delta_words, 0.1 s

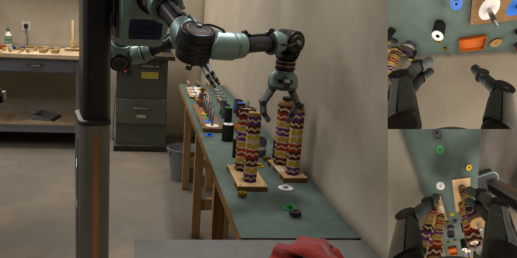R 277 337 1552, -5 100 1, -100 -5 -3, 49, tips 0 -34 145, 12 32 146, -12 32 146. L 114 344 2268, 57 82 -6, 9 1 100, 73, tips 0 45 145, 12 -44 147, -12 -45 146. Base. Camera 594, 1 24 97, 100 -5 0

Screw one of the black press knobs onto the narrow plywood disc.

R right 15 down 38 near 38 tipnear 1 cw 8 open 1t500500500i500501500m500499500 L right 0 open 1t500501500i500500500m500499500 B500500500
